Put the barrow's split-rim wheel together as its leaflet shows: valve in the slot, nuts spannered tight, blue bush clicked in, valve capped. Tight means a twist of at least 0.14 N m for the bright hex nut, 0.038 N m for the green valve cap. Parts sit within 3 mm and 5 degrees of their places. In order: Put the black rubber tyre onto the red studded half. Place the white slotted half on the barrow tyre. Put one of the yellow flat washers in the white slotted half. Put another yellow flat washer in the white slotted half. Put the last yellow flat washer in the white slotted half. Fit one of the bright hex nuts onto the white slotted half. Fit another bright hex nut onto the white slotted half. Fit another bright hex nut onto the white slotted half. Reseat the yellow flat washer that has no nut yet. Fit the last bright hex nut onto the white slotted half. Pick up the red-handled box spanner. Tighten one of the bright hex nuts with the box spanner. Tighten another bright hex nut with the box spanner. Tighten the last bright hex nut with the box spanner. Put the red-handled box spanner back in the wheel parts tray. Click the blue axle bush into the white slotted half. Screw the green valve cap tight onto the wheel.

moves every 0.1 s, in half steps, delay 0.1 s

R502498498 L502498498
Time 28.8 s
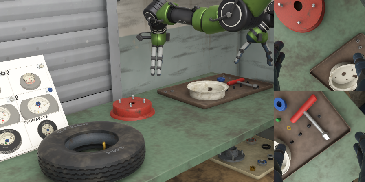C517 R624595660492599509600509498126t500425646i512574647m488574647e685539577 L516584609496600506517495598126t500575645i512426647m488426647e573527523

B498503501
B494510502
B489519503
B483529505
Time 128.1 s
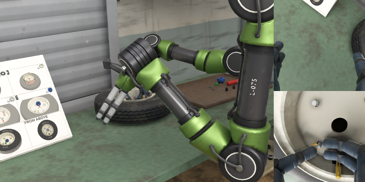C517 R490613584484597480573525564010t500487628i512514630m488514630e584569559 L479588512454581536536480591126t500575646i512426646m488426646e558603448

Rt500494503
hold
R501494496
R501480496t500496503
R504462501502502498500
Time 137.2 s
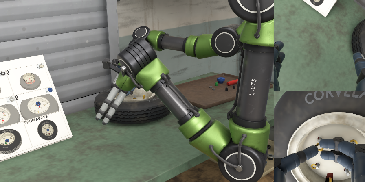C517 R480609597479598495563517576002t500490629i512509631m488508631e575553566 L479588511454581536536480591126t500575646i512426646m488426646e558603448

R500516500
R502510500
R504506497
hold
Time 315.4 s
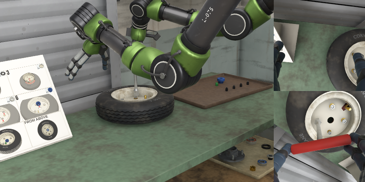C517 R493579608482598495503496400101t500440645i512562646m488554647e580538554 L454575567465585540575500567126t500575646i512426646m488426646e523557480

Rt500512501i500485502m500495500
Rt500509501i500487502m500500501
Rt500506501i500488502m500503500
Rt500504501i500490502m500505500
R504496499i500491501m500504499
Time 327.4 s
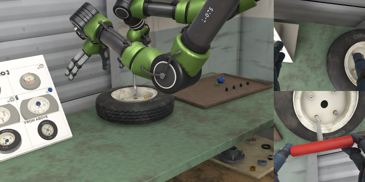C517 R493578608482597518416495445099t500441645i512563646m488550647e568523553 L454575567465585539575500567126t500575646i512426646m488426646e523557480

R506512499t500505501m500501500
R504508499t500509501i500486502m500498500
Rt500512501i500484502m500495500
hold
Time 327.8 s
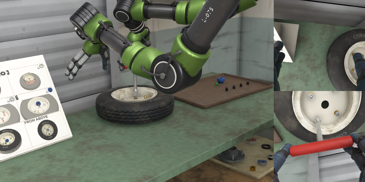C517 R493581608482597518416495446100t500440645i512562646m488553647e568522553 L454575567465585539575500567126t500575646i512426646m488426646e523557480

Rt500510501i500486502m500498500
Rt500507501i500488502m500501500
Rt500506501i500489502m500503500
R504498499t500504501i500490502m500504500
R506482499i500491502m500504500
R505466497
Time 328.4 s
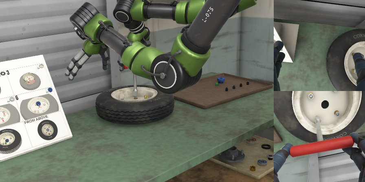C517 R493581608483597518416495446099t500441645i512563646m488551647e568521554 L454575567465585540575500567126t500575646i512426646m488426646e523557480

R503460495500488500500t500506501i500489502m500501500
R500464490500476500500t500510501i500486501m500497500
R497474486500464500500t500514501i500483501m500493500
R495478485500460500500t500516501i500482501m500492500
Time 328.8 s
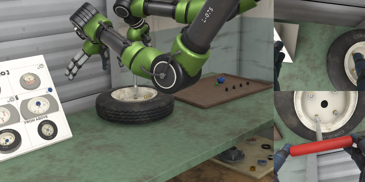C517 R493576608482597517419495442101t500440645i512562646m488553647e569524553 L454575567465585539575500567126t500575646i512426646m488426646e523557480

R495482487500458500500t500513501i500484502m500496500
R495480487500458500500t500509501i500486502m500501500
R495482487500458502500t500506501i500487502m500504500
R495482487500460502500t500505501i500488502m500505500
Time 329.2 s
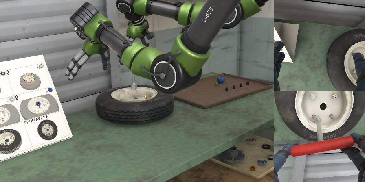C517 R492573605479597513434495425096t500442645i512563645m488547647e571529551 L454575567465585539575500567126t500575646i512426646m488426646e523557480

R498488490500472502500t500504501i500489502m500505500
R499490494t500504501i500490502
Ri500491502m500503500
R502496500500498500500t500506501i500490502m500501500
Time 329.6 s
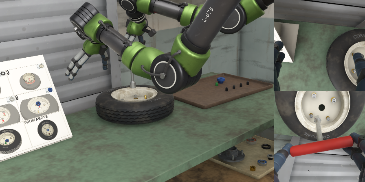C517 R490571604476597509448495415100t500440645i512563646m488552647e573532550 L454575567465585539575500567126t500575646i512426646m488426646e523557480

R504498499t500509501i500486502m500497500
Rt500513501i500483502m500494500
Rt500515501i500482502m500493500
R507504503500514502500t500513501i500484502m500496500
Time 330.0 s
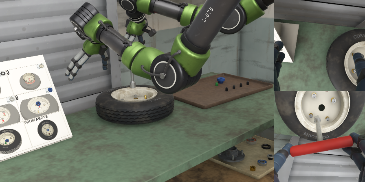C517 R490571604476597508448495414098t500441645i512563646m488550647e573532550 L454575567465585539575500567126t500575646i512426646m488426646e523557480

R512514510500540502500t500509501i500486502m500501500
R518526519503566504500t500506501i500488502m500504500
R521534522503580504500t500505501i500489502m500505500
R521534520505572503500t500504501m500504500
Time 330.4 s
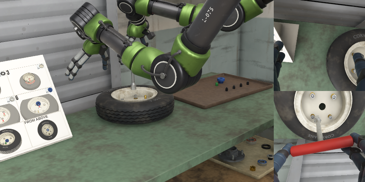C517 R492574605477596514431494428098t500441645i512563646m488550647e572530551 L454575567464585539575500567126t500575646i512426646m488426646e523557480

R515530513502546502500i500490501m500503499
R511526506
R506520501500508500500t500509501i500486501m500498500
R506516499t500511501i500485502m500497501
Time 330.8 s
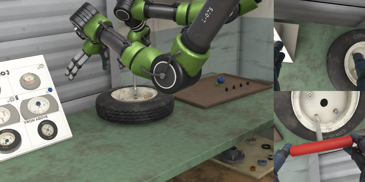C517 R493579608481596521415494448100t500440645i512562646m488553647e569525552 L454575567465585539575500567126t500575646i512426646m488426646e523557480

R504512499t500510501i500487502
R504508499t500508501i500488502m500499500
Rt500506501i500489502m500502500
Rt500505501i500490502
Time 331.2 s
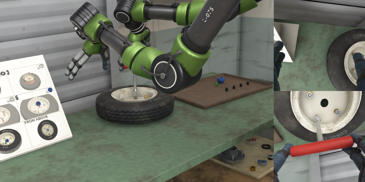C517 R493581608481596521414495449098t500441645i512563646m488550647e569524553 L454575567464585540575500567126t500575646i512426646m488426646e523557480

Rt500504501m500503500
Ri500491501m500503499
R506500499t500505501m500501500
Rt500508501i500486502m500498500
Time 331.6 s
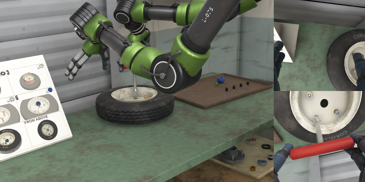C517 R493582608481596521414494449100t500441645i512563646m488553647e569523553 L454575567465585539575500567126t500575646i512426646m488426646e523557480

R506496499t500509501i500485502m500496500
R506490499500496500500i500486502
R504490501500480500500t500507501i500488502m500499500
R502492502500468500500t500506501i500489502m500501500
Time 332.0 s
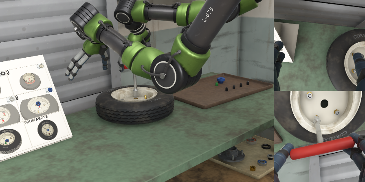C517 R493581608481596521415494448098t500441645i512563646m488550647e569524553 L454575567465585539575500567126t500575646i512426646m488426646e523557480

R504496499500486500500t500505501i500490502m500503500
R504496497500516502500t500504501i500490502
R503496495500544502500i500491502m500503500
R503496495500550502500m500501500
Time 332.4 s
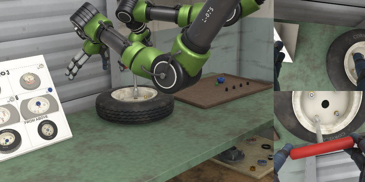C517 R493581608480596520417494444100t500441645i512562646m488553647e570527552 L454575567464585539575500567126t500575646i512426646m488426646e523557480

R505496497500524500500t500508501i500487502m500498500
R508496498500486500500t500512501i500484502m500495501
R510496500500458500500t500514501i500482502m500493501
R511496502500450500500t500513501i500484501m500495500
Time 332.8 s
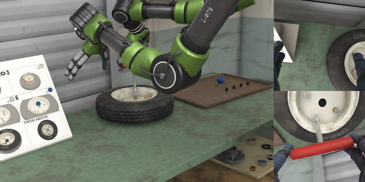C517 R493581608482596522412494453098t500442645i512562646m488551647e567521553 L453575567465585539575500567126t500575646i512426646m488426646e523557480

R509496502502476500500t500510501i500486502m500499500
R506498501502512500500t500507501i500487502m500503500
R500498500500542500500t500505501i500488502m500505500
R500498500500552500500t500504500i500489501m500506499
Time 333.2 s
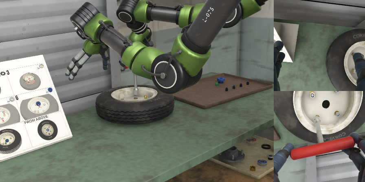C517 R494581608480596520417494444097t500442645i512563646m488549648e571528552 L454575567464585539575500567126t500575646i512426646m488426646e523557480

R502496500500524500500t500504500i500490501
R504496499500490500500i500489501m500501499
R507496496500476500500t500505501
R509498496i500491501m500501500
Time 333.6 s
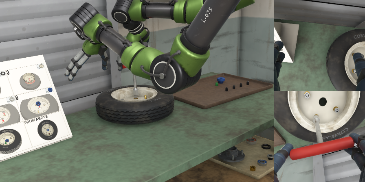C517 R493581608482596522412494453100t500441645i512562646m488553647e567520553 L453575567465585539575500567126t500575646i512426646m488426646e523557480

R508500498t500504501
R506506499i500492501
Rt500504501i500493501
Ri500492501
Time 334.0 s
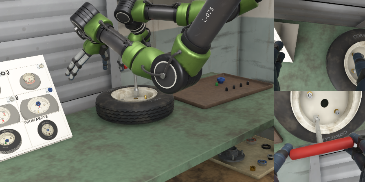C517 R493581608481596521414494449101t500440645i512562646m488554647e569524553 L454575567465585539575500567126t500575646i512426646m488426646e523557480

Rt500505501
Rt500506501i500491502m500499500
Rt500507501i500490502m500498500
R504500499
Rm500499500
Rt500505501i500490502
R504490499t500504501i500491502m500501500
R504470499i500492501m500502500
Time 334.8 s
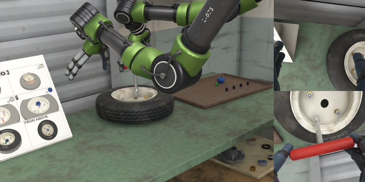C517 R493582608481596521414494449100t500441645i512562646m488553647e569524553 L454575567465585540575500567126t500575646i512426646m488426646e523557480

R503460495500492500500
R501460487500480500500t500506501i500491501m500499500
R502470481500470500500t500509501i500487502m500497500
R501476477500464500500t500510501i500486502m500496500
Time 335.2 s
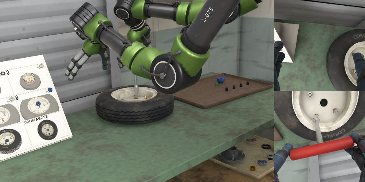C517 R493577608480596520416494446101t500440645i512562646m488554647e569525552 L454575567465585539575500567126t500575646i512426646m488426646e523557480

R501480477500460502500t500509501i500488502
R499480478500460502500t500507501i500489502m500499501
R499482478500460500500t500505501i500490501m500502500
R497482478500460500500t500504501m500503500
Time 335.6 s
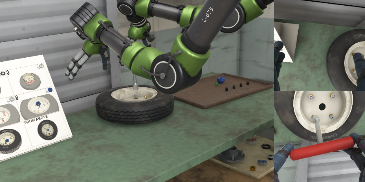C517 R493574604476596516429494429098t500442645i512563646m488551647e573532550 L454575567465585539575500567126t500575646i512426646m488426646e523557480

R498484482500466500500i500491501
R501490487t500504501
Rt500505501i500491502
R504496497500496502500t500508501i500488502m500498500
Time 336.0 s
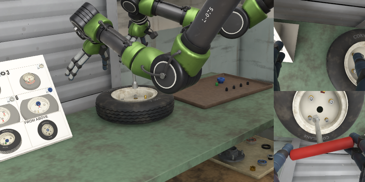C517 R492572601474596511444494417100t500440645i512562646m488554647e575536548 L454575567465585539575500567126t500575646i512426646m488426646e523557480

Rt500509501i500487502m500497500
Rt500511501i500485502m500496500
R504498499500500500500t500509501i500487502
R504498501500498500500t500506500i500489501m500500501
